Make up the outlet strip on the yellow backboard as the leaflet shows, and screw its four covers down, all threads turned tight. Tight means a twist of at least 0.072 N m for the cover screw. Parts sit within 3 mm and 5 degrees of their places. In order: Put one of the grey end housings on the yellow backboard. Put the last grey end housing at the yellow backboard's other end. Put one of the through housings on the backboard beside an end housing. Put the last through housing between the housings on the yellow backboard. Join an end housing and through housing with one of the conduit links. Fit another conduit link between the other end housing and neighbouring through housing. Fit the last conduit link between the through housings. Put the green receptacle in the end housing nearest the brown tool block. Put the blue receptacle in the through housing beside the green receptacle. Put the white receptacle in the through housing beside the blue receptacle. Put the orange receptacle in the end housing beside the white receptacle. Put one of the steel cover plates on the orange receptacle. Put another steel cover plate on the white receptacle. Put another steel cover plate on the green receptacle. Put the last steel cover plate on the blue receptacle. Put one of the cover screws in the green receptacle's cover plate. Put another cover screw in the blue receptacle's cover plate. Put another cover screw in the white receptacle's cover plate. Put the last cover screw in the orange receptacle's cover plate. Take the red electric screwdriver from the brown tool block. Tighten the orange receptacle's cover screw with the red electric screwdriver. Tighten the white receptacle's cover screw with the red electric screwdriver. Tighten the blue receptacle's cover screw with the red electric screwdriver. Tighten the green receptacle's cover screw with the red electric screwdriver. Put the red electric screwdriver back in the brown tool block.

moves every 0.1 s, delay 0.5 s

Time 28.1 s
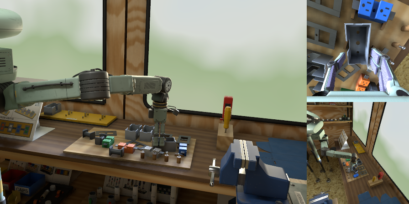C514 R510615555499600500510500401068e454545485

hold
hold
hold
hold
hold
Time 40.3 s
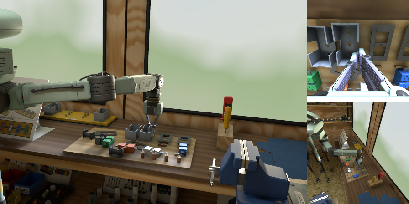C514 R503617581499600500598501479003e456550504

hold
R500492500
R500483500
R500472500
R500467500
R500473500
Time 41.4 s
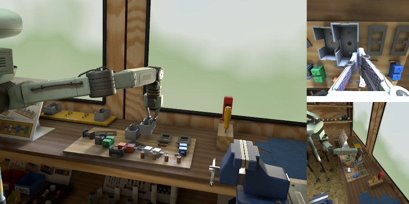C514 R503605581500600500598500479002e455544504

hold
R494497504
R485494510
R472491519
R463491526e498495509
R458492530e498496514
R456494531
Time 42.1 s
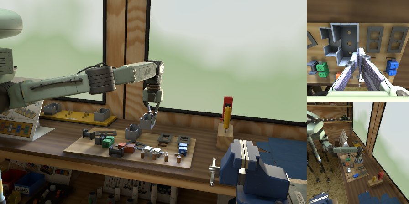C514 R503602582499600500598500479002e455543505

R456496530500501500500
R456498531
R456499531
R455499531
R456499530
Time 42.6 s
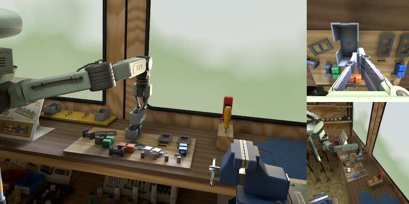C514 R488598593500600500598500479002e454540509

R456500531
R457500531500501501500
R456500531
R456500530
R455501531501500500500
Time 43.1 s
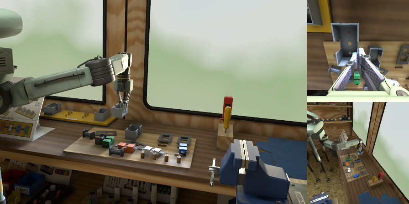C514 R461597612500600500598500478002e451538524

R456502531
R456503531
R458505529
R461506527501501500500
R471509521
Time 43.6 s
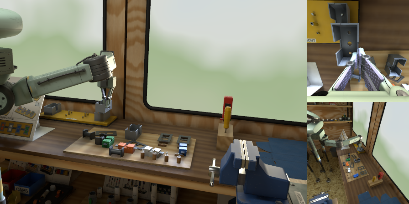C514 R438597630500600499597500477002e444537542

R482511513
R490513506
R496513502
R500509500
R501504500
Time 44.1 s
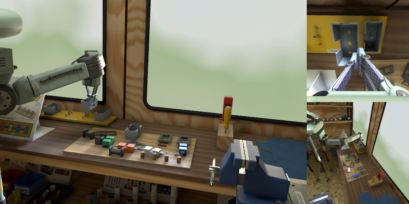C514 R417599645500600500597500476002e435539556

R501501500
R500501500
hold
hold
hold
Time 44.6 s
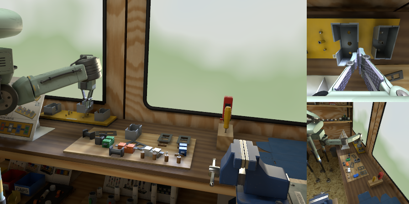C514 R412605649500600500597500476002e433542560

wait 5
R500502499500500499500
R500504499
R500505500
R501505500
R501508500
R500511500
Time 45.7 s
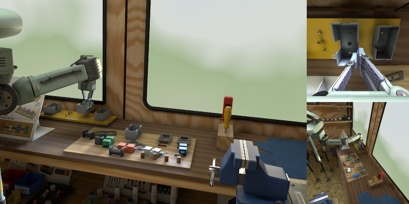C514 R412606649500600500597500476002e433542560

R500512500
R500511500
R500508500
R500506500
hold
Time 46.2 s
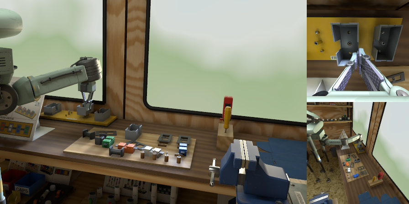C514 R412610648500600500597500476002e433544561

hold
hold
R500500500500500500510
R500500500500500500508
hold
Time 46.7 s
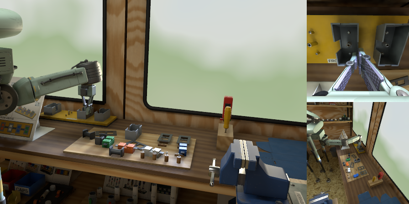C514 R412614648501600500597500476002e434546561

hold
hold
hold
R500492500
R501484499500500500540
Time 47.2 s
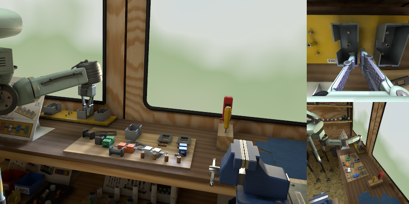C514 R412614648501600500597500476014e434546561

R505481495500500500540
R512484489500500500540
R523490479500500500540
R533495471500500500539
R538496466
R539496465
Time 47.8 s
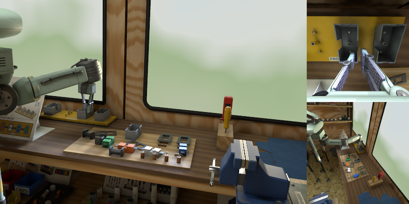C514 R413609647501600500597500476021e434543559

R540497465
R540497465
R540497464
R540497464499501501500
R539497465
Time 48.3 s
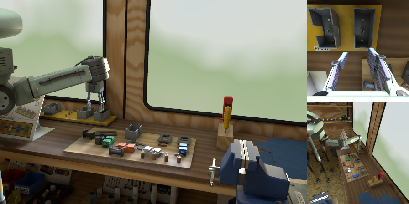C514 R430605632501600501597499476064e445540542

R540497465
R540497465
R540497465
R540497465
R539497466
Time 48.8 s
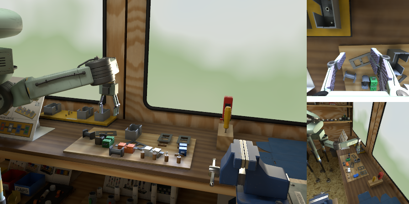C514 R451603612500600501597500475068e452539521

R533499471
R525502477
R515508487
R505512496
R500509500
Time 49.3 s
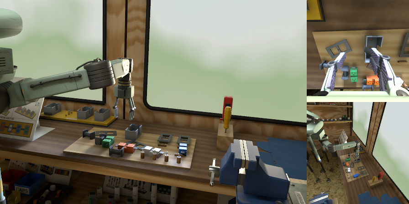C514 R470602594500600500597500475068e454539506

R500505500
R500502500
hold
hold
R500506500500501500500
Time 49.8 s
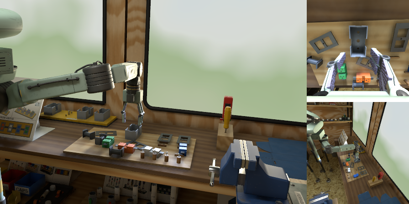C514 R479605585500600500597500475068e455541498

R501513500
R501519500
R500522500
R500518500
R500512499
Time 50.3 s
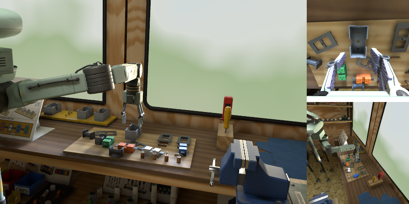C514 R479607585500600500597500475068e455542499

R500506500
R500502500
hold
R500500500500500500476
hold
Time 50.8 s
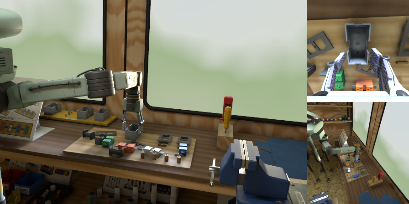C514 R479616585500600500597500475068e456546499

hold
hold
hold
hold
hold
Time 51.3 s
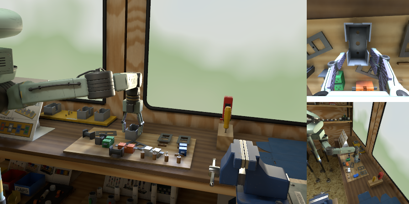C514 R479617585500600500597500475062e456546499

hold
hold
hold
R500492500
R500483500
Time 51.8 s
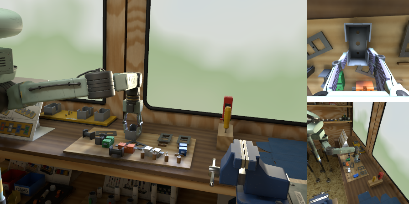C514 R479617585500600500597500475053e456546499

R500472500
R500467500
R500473500
R500484500
R500493500
R500497500
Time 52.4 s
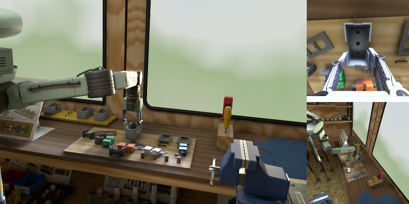C514 R479612585500600500597500475053e455543498

hold
hold
R494498504
R486495510
R473492518e499497514
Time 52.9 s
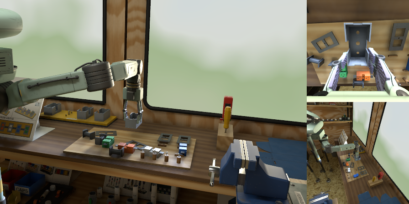C514 R479602585500600500597500475053e454539499

R463491525
R458493529
R456494530
R456496530
R456497530
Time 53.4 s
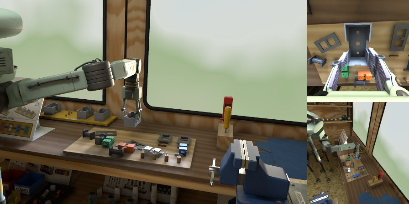C514 R475600588500600500597500475053e454538502

R456499530500499500500
R457499529
R457499529
R457500529
R456500529
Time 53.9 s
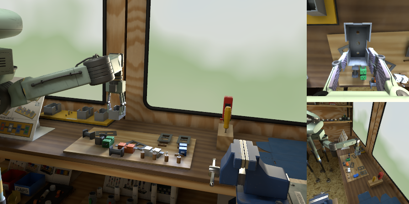C514 R452597605500600500597500475053e452535516

R457500529
R457500529
R455500530
R455501530
R456501529
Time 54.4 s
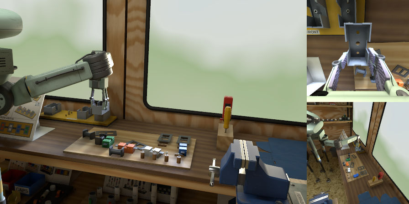C514 R429597622500600499597500475053e446534536

R456502529
R457503529
R458505529
R463507526501499500500
R473509519
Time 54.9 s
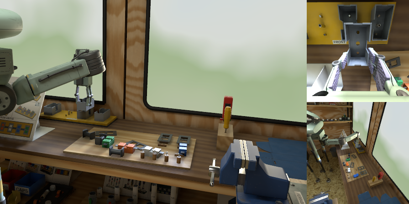C514 R405597638500600499597500475053e434535556

R482511512
R492512505
R498512502
R500508500
R500504500
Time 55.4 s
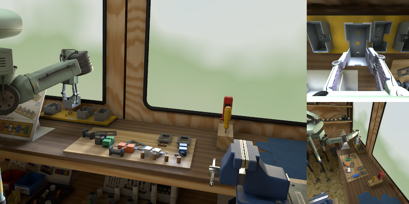C514 R385599653500600499597500476053e421538570

R500502500
hold
R500501500
hold
hold
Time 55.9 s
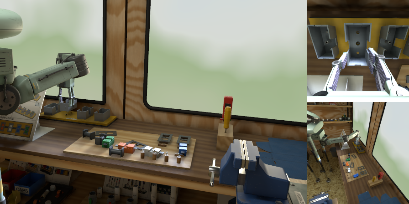C514 R380605656500600500597500476053e418541574

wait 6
R501501499501500500500
R501503499501501500500
R501504500
R501505500
R500508500
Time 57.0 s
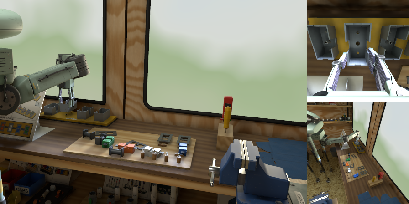C514 R381606656500600500597500476053e418542574

R500511500
R500512500
R500511500
R500508500
R500505500
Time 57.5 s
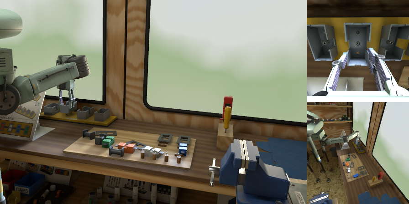C514 R381609656500600500597500475053e419543574

R500502500
R500501500
hold
hold
R500500500
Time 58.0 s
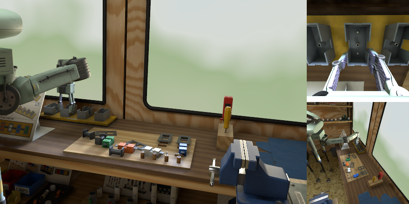C514 R381614656500600500597500475053e419545574

R500500500500500500512
hold
R500499500
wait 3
R500492500
R501484499500500500507
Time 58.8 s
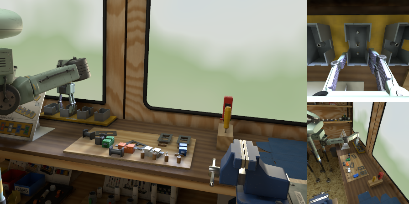C514 R381614656500600500597500475060e419545574

R504481494
R510483487
R519486476
R526490466
R530493461
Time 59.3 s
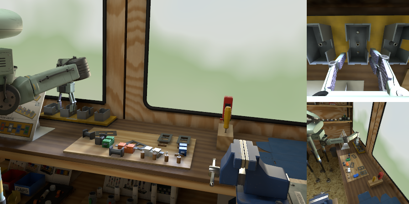C514 R381610656500600500597500475067e419543574

R531494458
R532494457
R532495458499499500500
R532496458
R533497458
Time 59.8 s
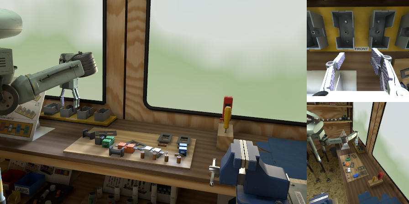C514 R391603642500600501597500475072e431537560

R533497457
R532498457e518500452
R532498457
R533500457
R532500458
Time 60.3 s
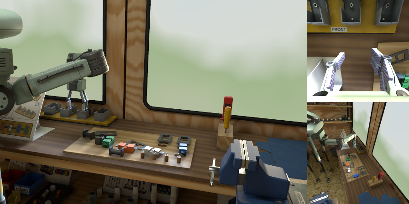C514 R406601621500600501597500476072e443533541

R532500458
R532500459
R533501458
R532502457
R531502458
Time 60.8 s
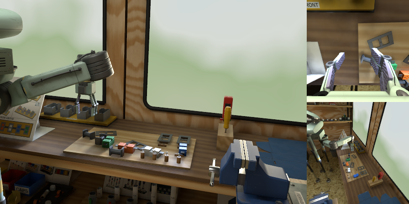C514 R425600594500600501597500476072e452532508

R532502458
R533503457
R532503458
R532504458
R531504459
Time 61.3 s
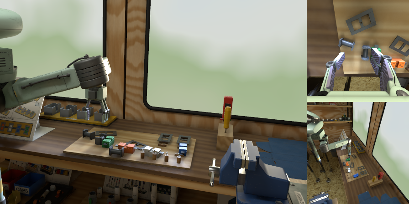C514 R441601571500600501597500476072e450534481

R531505459
R526506466
R520508474
R511511486
R504512495
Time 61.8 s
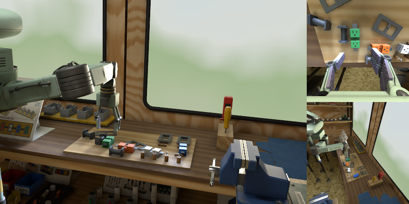C514 R458602548500600501597500476072e442538458

R501509499
R500505500
hold
R500501500
hold
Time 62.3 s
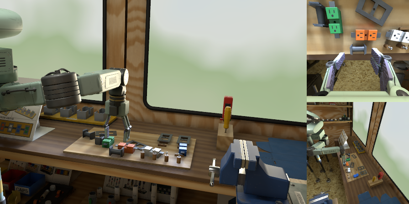C514 R467607536500600500597500476072e438542450

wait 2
R500505500500498500500
R500511500
R499517501500498500500
R499520501
R500516500
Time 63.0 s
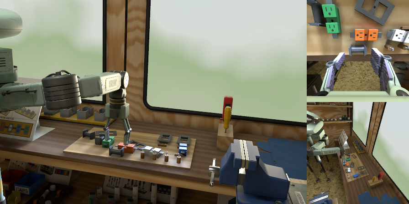C514 R467609535500600500597500476072e438543450

R500511499
hold
hold
hold
R500500500500500500476
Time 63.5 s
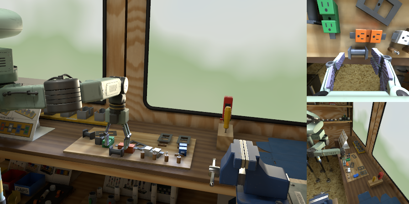C514 R467615536500600500598500479072e439546450

hold
hold
hold
hold
hold
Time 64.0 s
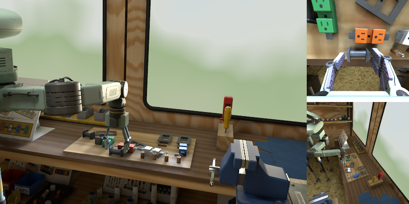C514 R467618535500600500598500479072e439547450

hold
hold
hold
hold
R500494500e500501500
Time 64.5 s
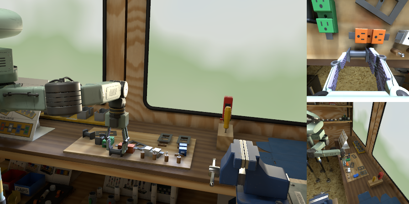C514 R467618535500600500598500479057e439547450

R501486500
R500478500
R500473500
R500478500
R500486500
R500494501
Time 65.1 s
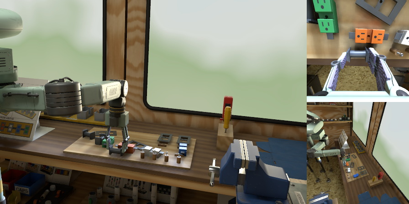C514 R467615536500600500598500479056e439547450

R500498501
hold
hold
R497499507
R493499517
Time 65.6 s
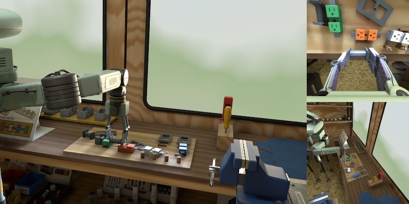C514 R467606535500600500598500479056e438542450

R487498531
R482497542
R479496549
R479496550
R479496550501501500500
R479496549
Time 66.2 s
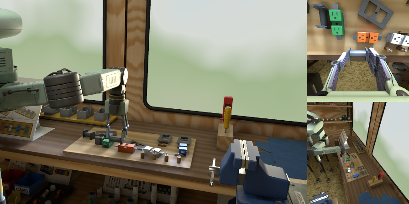C514 R465605541500600500598500479056e441541455

R479495550
R479496549
R479496548
R479496548
R479496549
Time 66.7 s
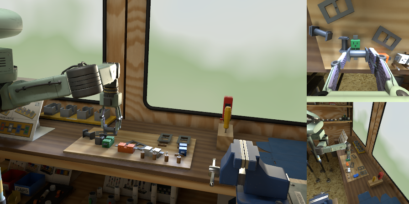C514 R455603567500600500598500478056e451538480

R479496549500501500500
R479496550
R479496549
R479496550
R480496549
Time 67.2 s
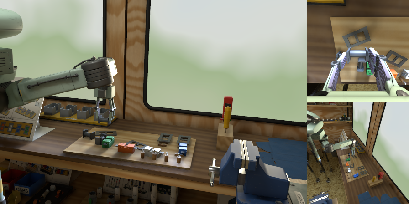C514 R444601595500600500598500478056e453536508

R480496550
R479496550
R479496549
R481497546501501499500
R485501538
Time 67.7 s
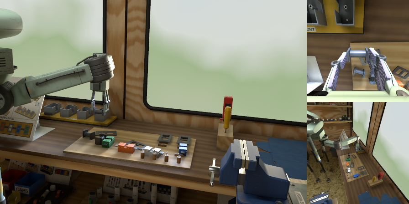C514 R433599622499600499597500477056e447537536

R489505528
R495509514
R499511505
R501508501
R501504500
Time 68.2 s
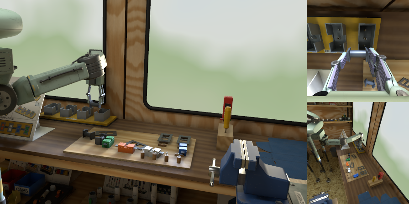C514 R423597648500600499597500476056e432540561

R500502499
R500502500
hold
R500500500
hold
